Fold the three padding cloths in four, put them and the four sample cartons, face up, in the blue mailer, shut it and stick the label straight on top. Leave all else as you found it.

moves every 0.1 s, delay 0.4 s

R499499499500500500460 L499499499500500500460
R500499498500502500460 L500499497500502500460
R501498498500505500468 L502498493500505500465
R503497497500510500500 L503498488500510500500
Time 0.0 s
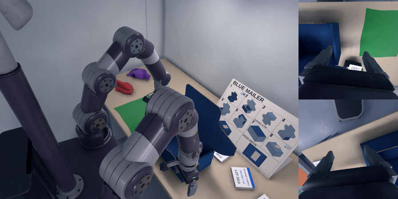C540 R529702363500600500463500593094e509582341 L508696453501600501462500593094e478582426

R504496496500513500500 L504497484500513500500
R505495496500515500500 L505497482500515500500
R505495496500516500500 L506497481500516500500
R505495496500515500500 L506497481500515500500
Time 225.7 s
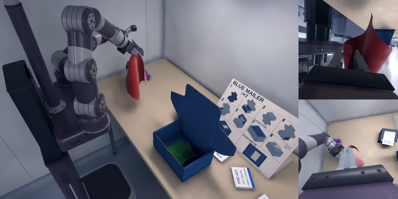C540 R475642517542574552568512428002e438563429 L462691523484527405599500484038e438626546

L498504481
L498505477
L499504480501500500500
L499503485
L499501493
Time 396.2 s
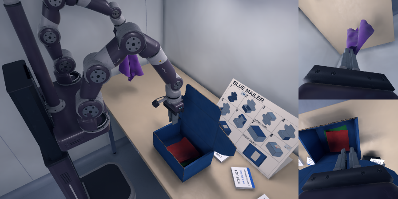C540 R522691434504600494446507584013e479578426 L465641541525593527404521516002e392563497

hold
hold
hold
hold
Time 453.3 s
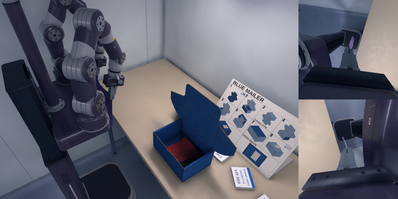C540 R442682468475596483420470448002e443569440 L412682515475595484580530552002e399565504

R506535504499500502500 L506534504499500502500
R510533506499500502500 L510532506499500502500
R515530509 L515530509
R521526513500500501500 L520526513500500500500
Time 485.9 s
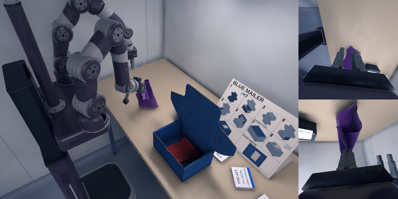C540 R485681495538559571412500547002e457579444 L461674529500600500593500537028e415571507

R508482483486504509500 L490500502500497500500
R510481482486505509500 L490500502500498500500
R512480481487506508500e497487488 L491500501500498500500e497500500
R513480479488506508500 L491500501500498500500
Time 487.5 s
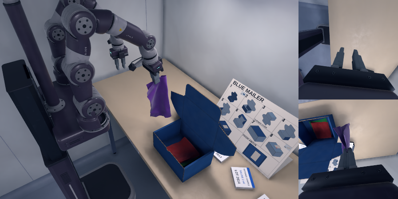C540 R503649459517598514443499582002e442560418 L448675532500600500587500550028e407568507

R519497469497501500500 L496500500
R514499477497501500500 L497500500500499500500
R508499486
hold
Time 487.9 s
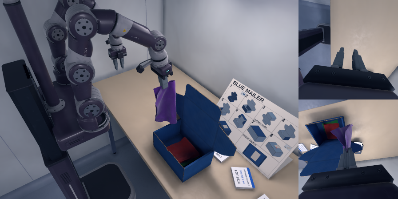C540 R512645444515599508445502583002e445560417 L446675532500600500585500552028e406568507

R500499498499500499500
hold
hold
hold
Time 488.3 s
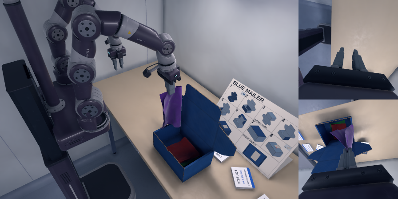C540 R518645434514599505446504584002e448560416 L445676532500600500584500554028e406568507

hold
R500500498 L499499499
hold
hold
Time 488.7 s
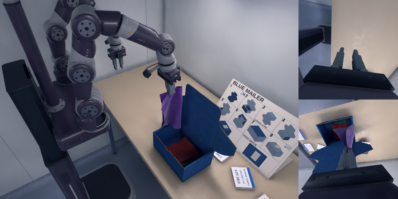C540 R518645434515599504446505584002e448560416 L445676532500600500584500554028e406568507

hold
hold
hold
hold
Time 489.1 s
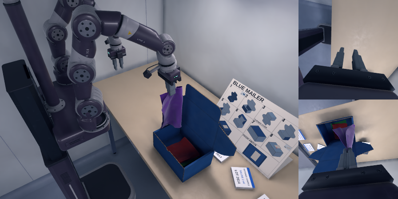C540 R518645433515599504446505584002e448560416 L445675532500600500584500554028e406568507

hold
hold
hold
hold
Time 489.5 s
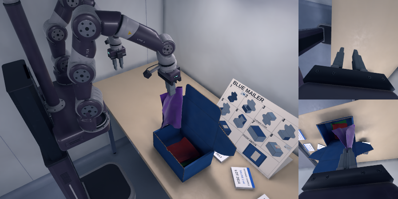C540 R518645433515599504446505584002e448560416 L445675532500600500584500554028e406568507

R501499496e500506499 Le496504497
R504499493499501500500
R508501489
R510504487499500501500
R510509489498500502500
R508513493498500503500
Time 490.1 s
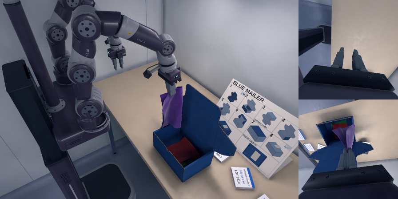C540 R518645433515599504446505584002e448561416 L445676532500600500584500554028e405568506

R506516496499500503500
R504517498499500503500
R502518499499500503500
R501518499499501503500
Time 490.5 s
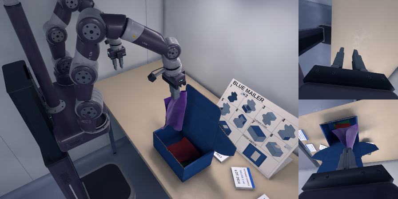C540 R522647428513599502446505584002e453563416 L445675532500600500584500554028e405569506

R501517499499501504500
R501517499499500504500
R500514500500500503500
R499509500500500502500
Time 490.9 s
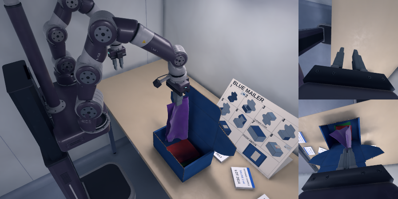C540 R525655427507600501446503584002e461566417 L445675532500600500584500554028e405569506

R498504500
hold
R499499500
hold
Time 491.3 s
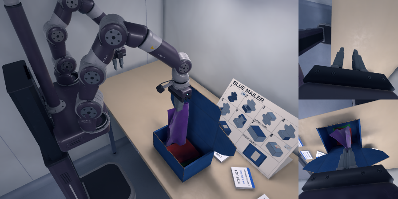C540 R526663427501600500446501584002e468569418 L445675532500600500584500554028e405569506

hold
hold
hold
R498499499
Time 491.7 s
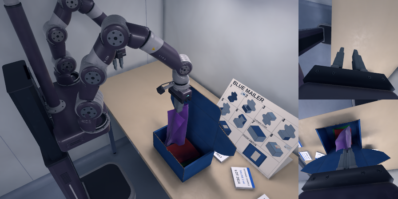C540 R526664427500600500446500584002e469569418 L445675532500600500584500554028e405569506

hold
R498499499
hold
R498498500
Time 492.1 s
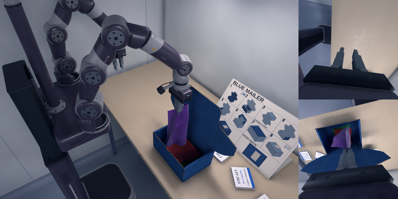C540 R526664427500600500446500584002e469569418 L445675532499600500584500554028e405569506

hold
hold
hold
hold
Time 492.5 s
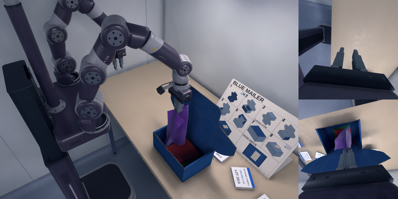C540 R526664427500600500446500584002e469569418 L445675532500600500584500554028e405569506

hold
hold
hold
hold
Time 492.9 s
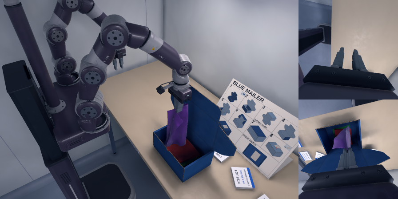C540 R526664427500600500446500584002e468569418 L445675532500600500584500554028e405569506

hold
hold
hold
hold
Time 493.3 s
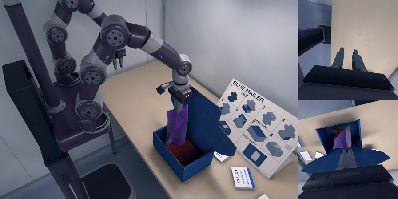C540 R526664427500600500446500584002e468569418 L445675532500600500584500554028e405569506

hold
hold
hold
hold
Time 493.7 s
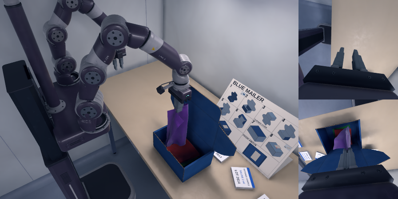C540 R526664427500600500446500584002e468569418 L445675532500600500584500554028e405569506

hold
hold
hold
hold
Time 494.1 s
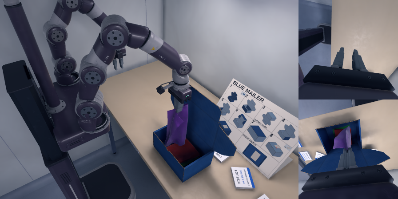C540 R526664427500600500446500584002e468569418 L445675532500600500584500554028e405569506

R498501503
R497503508
R498507510
R499512509
R502515502
R504515495
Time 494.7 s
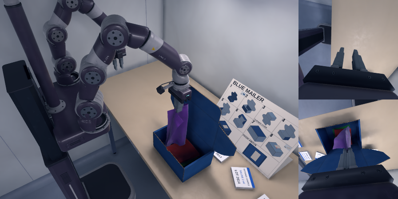C540 R526664427500600500446500584002e469569419 L445675532500600500584500554028e405569506

R507512489
R508508485
R509506484
R509506484
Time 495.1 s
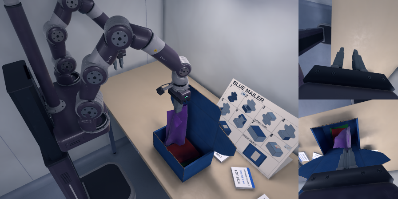C540 R526669430500600499446500584002e472571420 L445675532500600500584500554028e405569506

R509507484500500500500
R509507485
R509507485
R509508485
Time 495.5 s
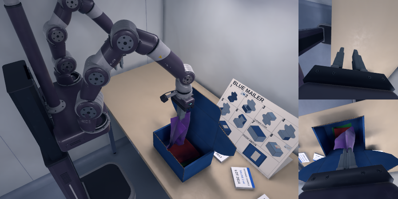C540 R530674425500600500446500584002e476574418 L445675532500600500584500554028e405569506

R509508485
R508509485
R508510486
R508511487
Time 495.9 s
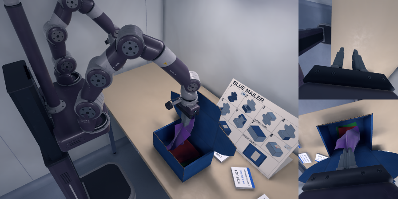C540 R534678418499600500446499584002e481577415 L445675532500600500584500554028e405569506

R508512488
R507513488
R505514489
R505515491
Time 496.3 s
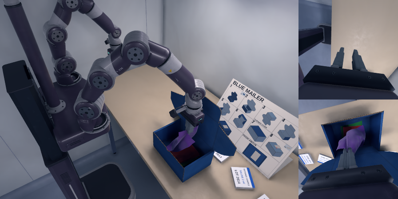C540 R538682411499600500446499584002e486580412 L445675532500600500584500554028e405569506

R504517493
R503517494
R502513496
R500509497
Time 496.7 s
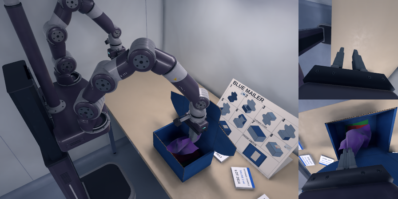C540 R542689406499600500446499584002e491585409 L445675532500600500584500554028e405569506

R499504499
hold
hold
hold
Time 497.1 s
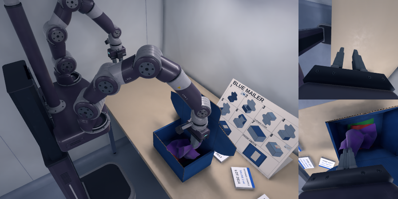C540 R544695403499600500446500584002e495590408 L445675532500600500584500554028e405569506

hold
hold
R499499501
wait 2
R499498500
hold
R499496500
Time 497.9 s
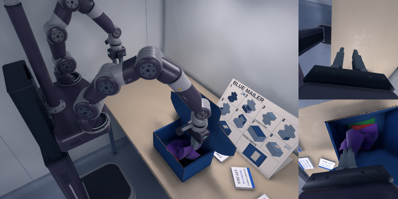C540 R544697403500600500446500584002e495591407 L445675532500600500584500554028e405569506

R500492499
R500486497
R501481496
R501478497
R500477498
R499477499500500500500
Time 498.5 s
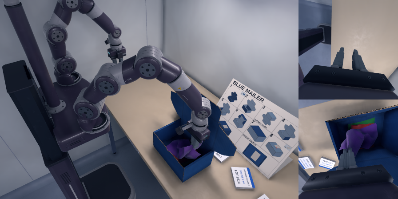C540 R544696403500600500446500584002e495590407 L445675532499600500584500554028e405569506

R499477499
R499479500
R499484500
R498490500
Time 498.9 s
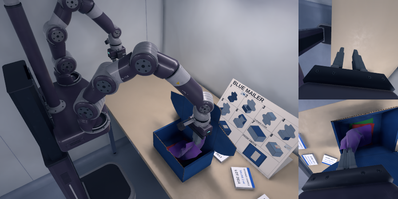C540 R545687401500600500446500584002e492586407 L445675532499600500584500554028e405569506

hold
hold
hold
hold
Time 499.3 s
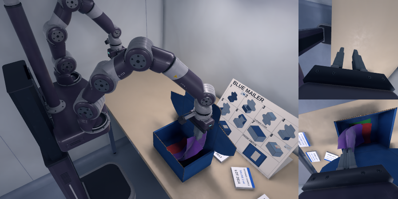C540 R545678401500600500446500584002e488583407 L445675532500600500584500554028e405569506

hold
R498495502
R496490504500500499500
R494486507
R492483509500500498500
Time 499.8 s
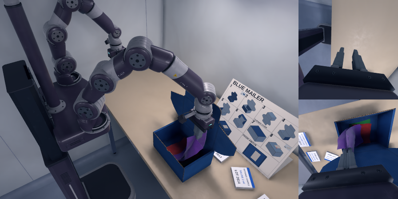C540 R545678401500600500446500584002e488582407 L445675532500600500584500554028e405569506

R492482511
R491483512500500499500
R490486513
R489487514
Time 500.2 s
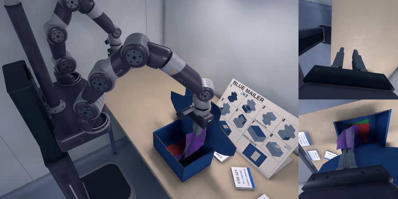C540 R544673403501600500446501584002e485580408 L445675532499600500584500554028e405569506

R489488514
R488489515501500500500
R487491516
R487493516
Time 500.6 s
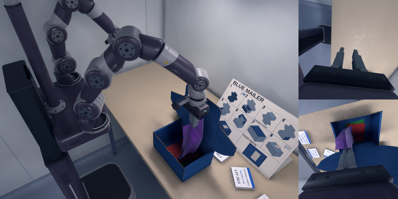C540 R540667409503600500446502584002e479575411 L445675532499600500584500554028e405569506

R487496517
R487498517
R487499517500500501500
R487500517500500502500
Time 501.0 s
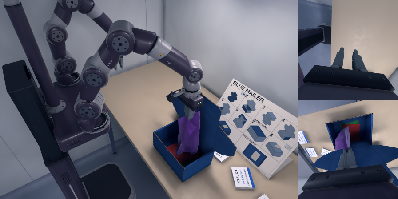C540 R535663416504600500446502584002e474572414 L445675532499600500584500554028e405569506

R486501517
R487502516500500502500
R489502512
R492502509
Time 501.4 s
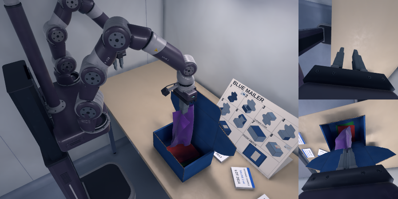C540 R531662424503600500446502584002e470570417 L445675532499600500584500554028e405569506

hold
R498499501
hold
hold
